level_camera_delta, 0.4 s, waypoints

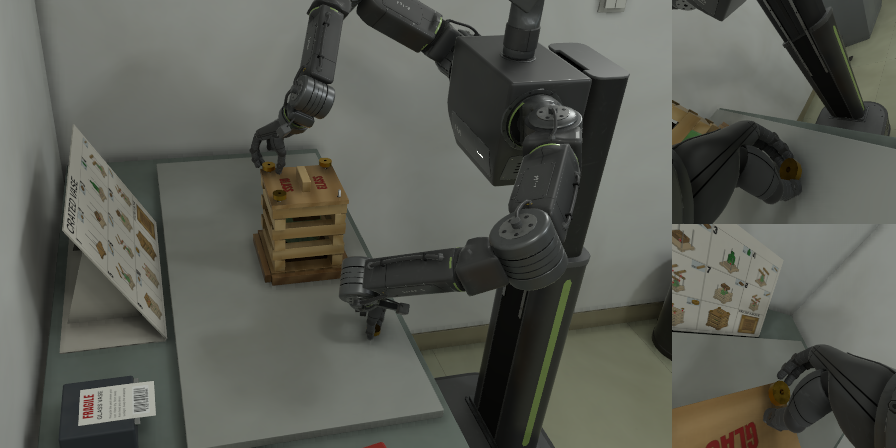R -102 731 1393, 0 100 0, -81 0 59, 38, tips 13 14 105, 20 65 105, 6 65 105, -9 35 51, -18 33 46. L 118 916 1103, 1 100 1, -27 1 -96, 23, tips 12 -20 105, 20 -56 106, 5 -54 106, -8 -34 55, -18 -33 50. Base. Camera 1788, 3 53 85, 100 -5 0

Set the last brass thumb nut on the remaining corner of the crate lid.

R500491500500500500501t500499500i500501500m500500500r500499505l501500502 L500500500500500500483t502484496i499508498m500504498r500500497l501500497 B500500500
